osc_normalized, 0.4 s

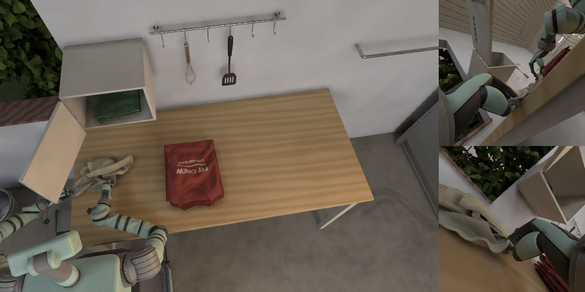R 531 -20 835, 63 -14 -77, 75 -16 64, 0, tips 13 35 103, 19 46 105, 7 44 104. L 520 201 808, 36 -79 -50, -21 46 -87, 0, tips 13 -36 102, 17 -46 104, 3 -48 104. Base. Camera -106 -489 2335, 46 -7 -89, -15 -99 0

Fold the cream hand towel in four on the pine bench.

[0.000, 0.000, 0.000, 0.000, 0.000, 0.000, 1.00, 0.000, 0.000, 0.000, 0.000, 0.000, 0.000, 0.000, 0.000, 0.000, 0.003, -0.008, 0.011, 0.000, 0.000, 0.000, 1.00, 0.018, -0.083, -0.057, -0.005, 0.061, -0.037, 0.004, 0.036, -0.018, 0.000, 0.000, 0.000]
